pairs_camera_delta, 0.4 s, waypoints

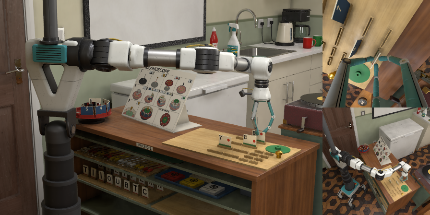R 430 107 2258, 0 97 25, 64 -19 74, 18, tips 0 -15 199, 13 7 199, -13 7 199. Base. Camera 1543, 0 -97 -25

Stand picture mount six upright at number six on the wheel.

rotation rx=-0.4 ry=-0.2 rz=-0.2 grip=-7 thumb thumb_x=+0 thumb_y=+4 thumb_z=+0 index index_x=-3 index_y=-2 index_z=+0 middle middle_x=+4 middle_y=-2 middle_z=+0 | base forward=+0 left=-1 turn_left=+0.0
